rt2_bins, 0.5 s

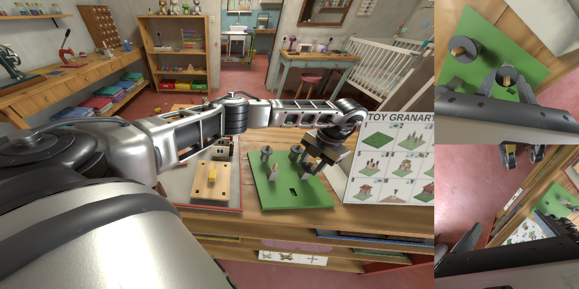R 343 -212 385, 0 0 -100, 0 100 0, 110. L 549 41 82, 0 0 -100, -37 -93 0, 44. Base. Head 43 43. Camera 100 57 479, 53 50 -68, 69 -73 0

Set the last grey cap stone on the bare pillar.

0 128 128 128 128 128 128 0 128 128 135 128 128 127 116 128 128 128 128 128
